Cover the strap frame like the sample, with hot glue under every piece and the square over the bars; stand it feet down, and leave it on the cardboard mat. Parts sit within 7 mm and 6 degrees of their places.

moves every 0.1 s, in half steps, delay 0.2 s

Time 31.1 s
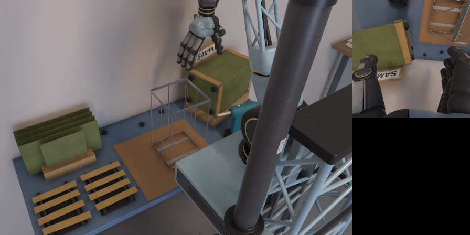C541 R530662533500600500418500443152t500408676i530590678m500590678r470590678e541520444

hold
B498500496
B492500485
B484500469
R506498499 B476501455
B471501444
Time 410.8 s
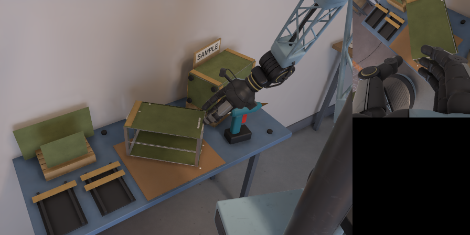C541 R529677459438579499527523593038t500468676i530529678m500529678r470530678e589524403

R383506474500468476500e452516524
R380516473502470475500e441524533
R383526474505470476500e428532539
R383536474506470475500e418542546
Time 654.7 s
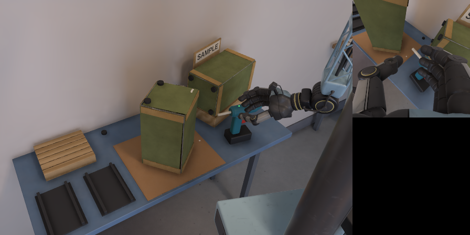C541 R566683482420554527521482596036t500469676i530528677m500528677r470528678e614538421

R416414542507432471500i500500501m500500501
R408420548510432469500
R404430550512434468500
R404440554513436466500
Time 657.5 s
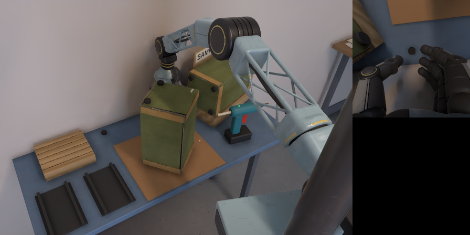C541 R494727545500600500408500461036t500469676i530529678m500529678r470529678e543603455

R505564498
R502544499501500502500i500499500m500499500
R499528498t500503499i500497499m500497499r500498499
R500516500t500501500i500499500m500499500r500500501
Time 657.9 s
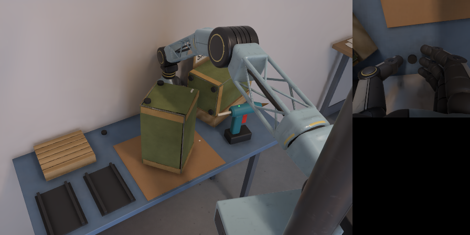C541 R495740544498600498408498461036t500469676i530529678m500529678r470529678e544612458

Rt500503500i500498500m500498500r500499500
Rt500505499i500498499m500497499r500498499
Rt500500501i500501500m500501500r500499500
Rt500499501i500501500m500501500
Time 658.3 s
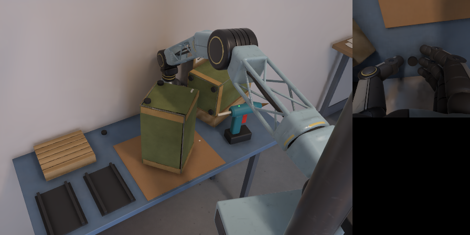C541 R495741544499600499408498461031t500472675i530526678m500526678r470527677e543613458

Rt500498501m500501501r500501501
Rt500501500i500499500m500498500r500499500
Rt500505499i500497499m500496499r500498499
Rt500507498i500496499m500496499r500497499
Rm500497499
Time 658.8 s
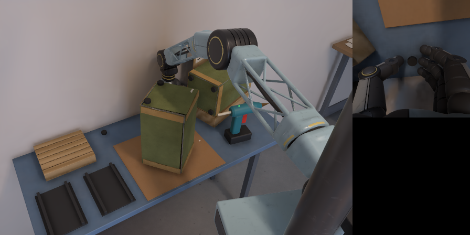C541 R495741544499600499408499461031t500471675i530526678m500526678r470527678e543613457

Rt500505499r500498500
Rt500503500i500498500m500498500r500498500
R501506497t500503500i500498500
Rm500498500
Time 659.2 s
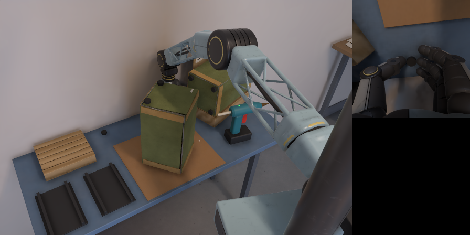C541 R495742544498600499408498461023t500476673i530523677m500523677r470525677e543613458

Ri500498500m500498500r500498500
Rt500502500
Rm500498500r500498500
Rt500503500i500499500
R501496497i500499500
R501474497m500497500r500499500
R499446498t500501500i500499500
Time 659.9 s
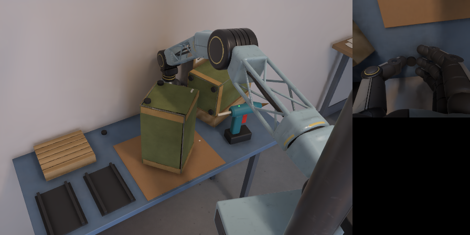C541 R495742544498600499408498461020t500479674i530521677m500521677r470522677e544613458

R499426498t500499501i500500501m500498500r500500501
R496412495
R492396488
R488374479t500501500i500499500m500498500
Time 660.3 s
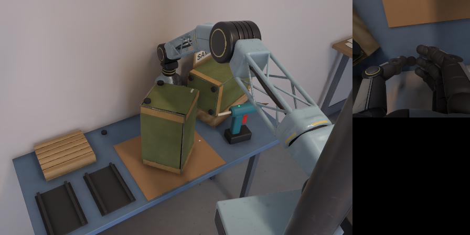C541 R495732544498600499408498461019t500479674i530520677m500521678r470521677e545605456

R486358469t500502500r500499500
R485350461t500503499
R489346450t500503499i500498499m500497499r500498499e505392443
R496350443t500504499e523394444
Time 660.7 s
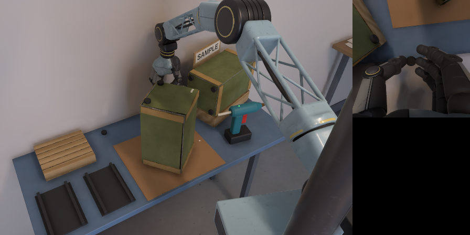C541 R493706540497600500408498461019t500478675i530520678m500521678r470521678e546585450

R508356435497500499500m500496499e541396446
R524370432t500504499i500499500r500499500
R542392428496500500500t500505499i500498500m500495499r500498500
R556412424
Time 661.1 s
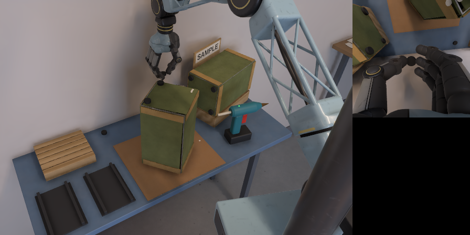C541 R493671526498600500408498461018t500480675i530518677m500521678r470520677e554556434

R575438418i500498500m500494498r500498500
R586460408496502502500i500498500m500493498r500498500
R582486404m500492498
R569508405t500505499
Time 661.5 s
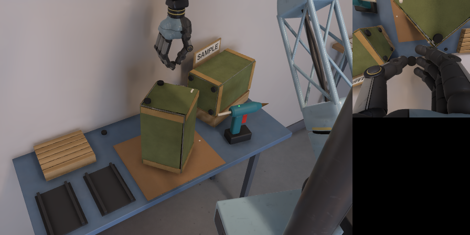C541 R503655511497600499408497461017t500481675i530516677m500521679r470518677e563541422

R548526417499500498500t500505498i500499500r500499500
R528534435500498496500
R512528459t500506498i500499500m500492498r500499500
R503514483499500498500t500505499
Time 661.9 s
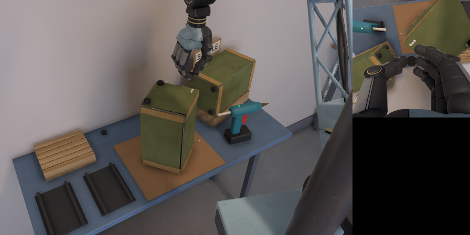C541 R519656490497600499408497461016t500481675i530515677m500520679r470516677e572527405

Rt500502499i500501500m500493498r500501500
Rt500501500i500502501m500494498r500502501
hold
R499516498
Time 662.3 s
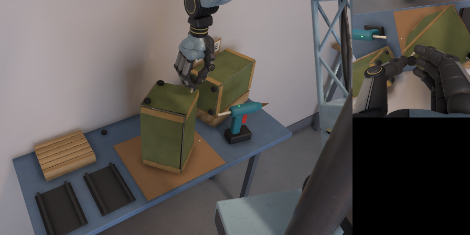C541 R520659486498600499408498461016t500481675i530514677m500520679r470516677e572526404

R498538495t500503499
R498540496
R499524498
R502508499t500501500m500498500
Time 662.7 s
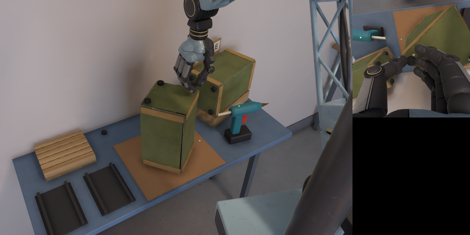C541 R519663486498600499408498461017t500480676i530516678m500520679r470517678e572528406

Rt500499500m500501500
R500502500i500501500r500501500
Rt500499500m500501500
Rt500499500i500502500m500501500r500502500
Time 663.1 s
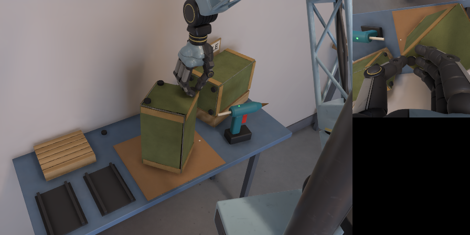C541 R519666486498600499408498461019t500479676i530517678m500521679r470518678e571528408

Rt500498500i500503500m500502500r500503500
Rt500494500i500506500m500506500r500506500
Rt500492500i500507500m500507500r500506500
Rt500494500i500507500m500507500
Rt500498500i500507501m500506500
hold
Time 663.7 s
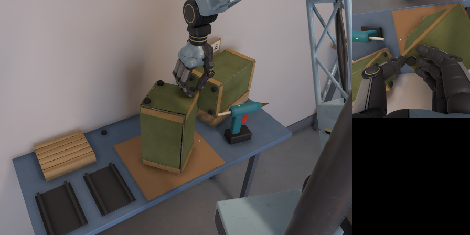C541 R519666486498600499408498461028t500473676i530522677m500525678r470524678e571528408

Ri500505501
hold
Rm500500501
hold
Ri500504501m500499500
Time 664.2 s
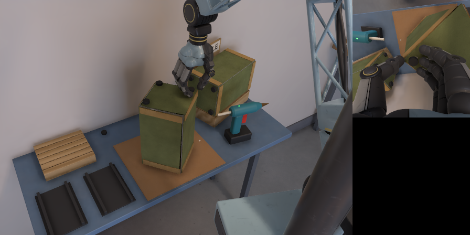C541 R519666486498600498408497461034t500472676i530526677m500529678r470525678e571528408

Ri500503502m500499500
Rt500499500i500504502m500501500r500502500
R500488500t500497500i500506502m500502500r500503500
R499468498r500503500
R482452504502498499500i500501500m500501500
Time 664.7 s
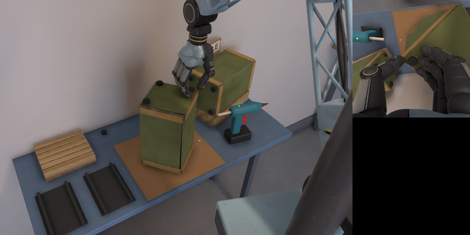C541 R519666486498600498408497461032t500472676i530526678m500527678r470525678e571528408

R458448510502494499500i500498499
R427456518503494501500i500497499
R401464523502496504500
R386476525499498507500
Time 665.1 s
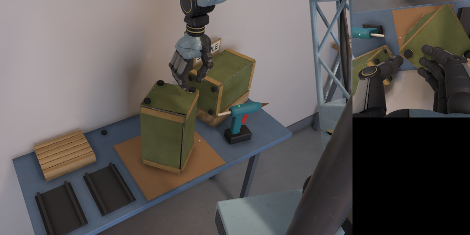C541 R515657487498600499409498459037t500469676i530531679m500529678r470528678e571527405

R380490526497500508500
R380510526498500510500
R379526524500500511500
R387546522500502511500e438556543
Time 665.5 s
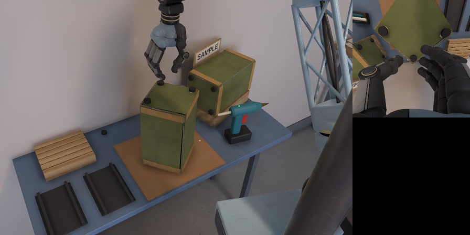C541 R488651492494600498410493458037t500469676i530529678m500529678r470528678e559536414

R395562521500504509500
R403578518500502509500
R411588516500502509500
R421598514501504506500
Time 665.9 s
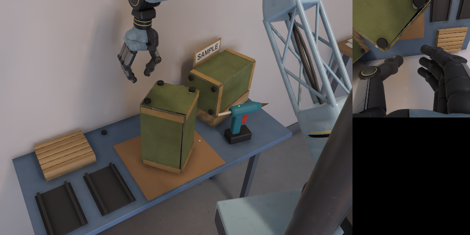C541 R464662497488599497410488459037t500469676i530529678m500529678r470528678e546550424

R426604511
R430608510
R436610509503504501500
R443614510504504498500
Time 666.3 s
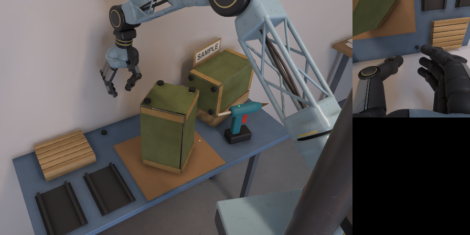C541 R447683499485599497409485461037t500469676i530529678m500529678r470528678e532567432

R445614509505502496500
R451614509507502490500
R459608507508502488500
R469594505507500486500
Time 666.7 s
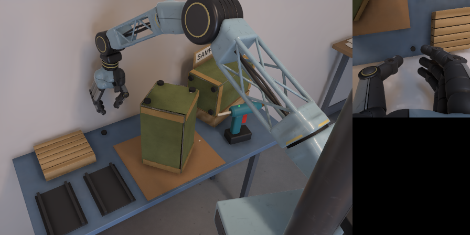C541 R434707501488599498408488462037t500469676i530529678m500529678r470528678e518589435

R480578505508500483500
R490550502506500489500
R496520500505500496500
hold
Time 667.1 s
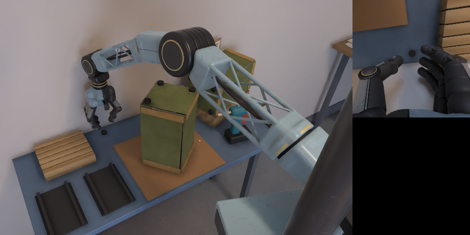C541 R428726502500600502407501463037t500469676i530529678m500529678r470528678e507607433

hold
R503530501
R505558502
R505566502
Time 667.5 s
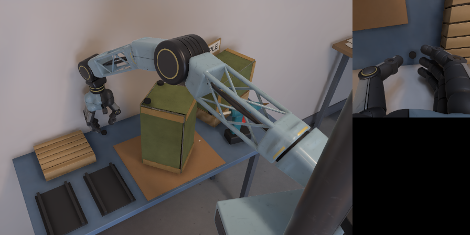C541 R428727502500600504407502463037t500469676i530529678m500529678r470528678e507607432

R501550502
R500532500
R500520500
hold
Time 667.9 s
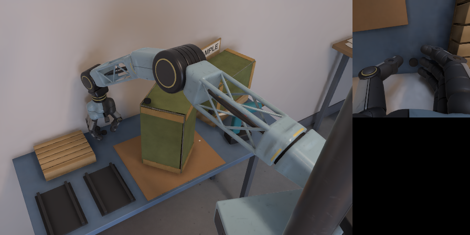C541 R428740503501600504407502463037t500469676i530529678m500529678r470528678e505617434

hold
R505502502
R508500503
R511500504
